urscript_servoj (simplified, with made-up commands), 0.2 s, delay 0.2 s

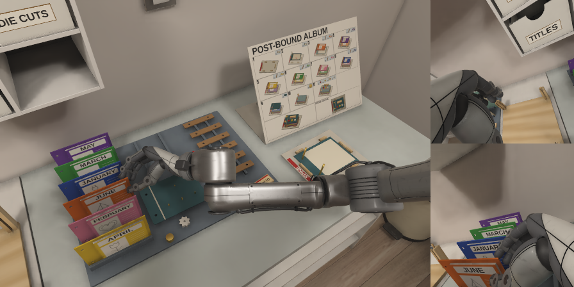R joints 17 24 -37 94 -7 -29 104, 694 -91 883, 40 75 -53, 91 -41 11, 23, tips 15 31 134, 25 70 135, 6 71 135, -11 71 131. L joints 64 64 -48 117 58 -85 63, 673 251 1166, 0 0 -100, -100 0 0, 104, tips 9 10 133, 25 -112 135, 7 -113 135, -11 -113 131. Torso joints 788. Base. Camera 280 118 1473, 40 -54 -74, -81 -59 0
right: servoj([0.2957, 0.4147, -0.6422, 1.6372, -0.1273, -0.5063, 1.8106])
right: rq_move(198)
right: set_thumb([0.015, 0.031, 0.134])
right: set_index([0.025, 0.070, 0.135])
right: set_middle([0.006, 0.071, 0.135])
right: set_ring([-0.011, 0.071, 0.131])
left: servoj([1.1219, 1.1165, -0.8391, 2.0476, 1.0194, -1.4917, 1.0998])
left: rq_move(0)
left: set_thumb([0.009, 0.010, 0.133])
left: set_index([0.025, -0.112, 0.135])
left: set_middle([0.007, -0.113, 0.135])
left: set_ring([-0.011, -0.113, 0.131])
set_torso([0.788])
set_base([0.000, 0.000, 0.0000])

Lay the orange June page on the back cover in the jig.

right: servoj([0.3079, 0.3542, -0.6356, 1.5710, -0.1593, -0.4855, 1.8004])
right: rq_move(197)
right: set_index([0.025, 0.071, 0.135])
right: set_middle([0.007, 0.071, 0.135])
